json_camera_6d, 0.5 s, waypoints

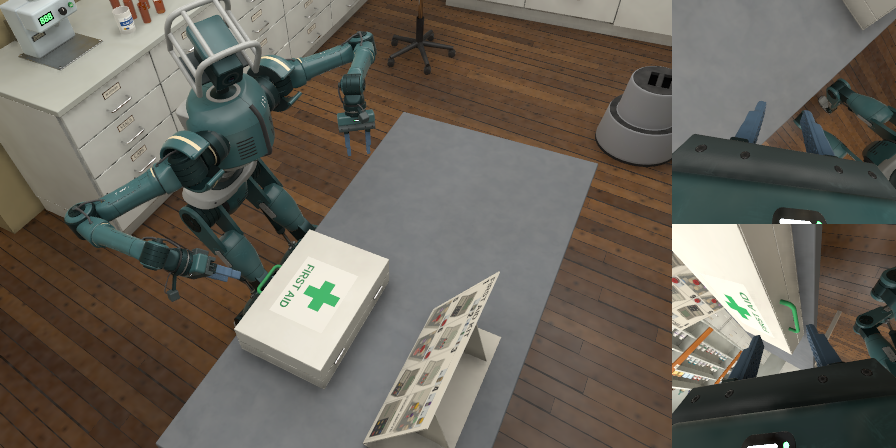R -282 138 1502, 77 30 56, -62 17 77, 60. L 71 -229 1766, 10 86 49, -99 11 0, 49. Base. Camera 1343, -8 -67 -74
{"right": {"position": [-0.282, 0.138, 1.502], "rotation": [-0.135, 0.940, -0.313, -0.618, 0.167, 0.768], "gripper": 0.060}, "left": {"position": [0.071, -0.229, 1.766], "rotation": [0.053, 0.489, -0.871, -0.993, 0.115, 0.004], "gripper": 0.049}, "base": [0.000, 0.000, 0.000]}

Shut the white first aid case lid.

{"right": {"position": [-0.290, 0.137, 1.492], "rotation": [-0.143, 0.943, -0.302, -0.633, 0.147, 0.760], "gripper": 0.060}, "left": {"position": [0.071, -0.229, 1.766], "rotation": [0.053, 0.489, -0.871, -0.993, 0.115, 0.004], "gripper": 0.049}, "base": [0.000, 0.000, 0.000]}
